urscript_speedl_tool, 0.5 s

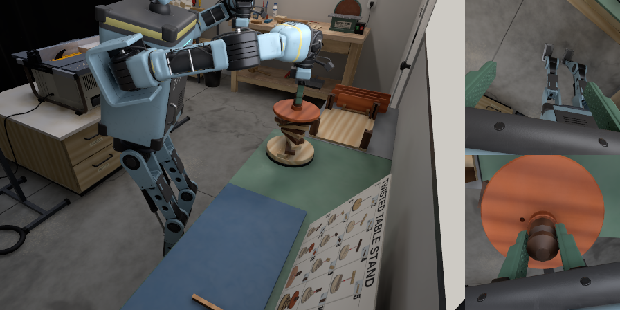R 259 439 1011, 0 100 0, -21 0 -98, 33. L 50 336 1300, 1 100 0, -13 0 -99, 110. Base. Camera 687, 2 57 82, 100 -3 0

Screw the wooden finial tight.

speedl(in_tool([0.001, -0.001, 0.000, 0.00, -0.01, 1.98]), a=5) # right
rq_move(201) # right
speedl(in_tool([0.000, 0.000, 0.000, 0.00, 0.00, 0.00]), a=5) # left
rq_move(0) # left
set_base([0.000, 0.000, 0.000])
